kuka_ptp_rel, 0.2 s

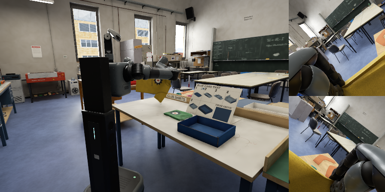R joints 62 59 -47 95 36 -60 55, 758 -229 1164, 42 -1 -91, 91 -3 42, 0, tips 14 37 124, 24 51 125, 6 54 127, -13 48 121. L joints 54 25 -19 88 15 -73 29, 761 153 1166, 42 -2 -91, -91 6 -42, 0, tips 14 -37 123, 24 -50 125, 6 -52 125, -13 -48 121. Torso joints 668. Base. Camera -909 -772 1292, 87 44 -22, 45 -89 -2

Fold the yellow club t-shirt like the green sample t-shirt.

R: PTP_REL {A1 -2.55, A2 0.22, A3 -0.10, A4 1.52, A5 -2.27, A6 0.91, A7 1.67}
L: PTP_REL {A1 -2.85, A2 -0.22, A3 -0.41, A4 1.71, A5 -1.32, A6 1.10, A7 0.60}
